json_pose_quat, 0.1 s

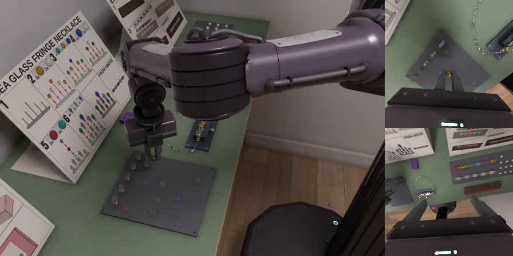R 539 -165 361, 0 0 -100, 0 -100 0, 110. L 499 237 73, 1 0 -100, -74 -67 -1, 13. Camera 206 757 724, 25 -68 -68, -94 -35 1
{"right": {"position": [0.539, -0.165, 0.361], "rotation": [0.001, 1.000, 0.000, -0.001], "gripper": 0.110}, "left": {"position": [0.499, 0.237, 0.073], "rotation": [0.002, -0.913, 0.407, -0.002], "gripper": 0.013}}

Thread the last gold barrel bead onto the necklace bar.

{"right": {"rotation": [0.000, 1.000, -0.001, -0.001]}, "left": {"position": [0.488, 0.191, 0.092], "rotation": [-0.001, -0.887, 0.462, 0.000], "gripper": 0.000}}
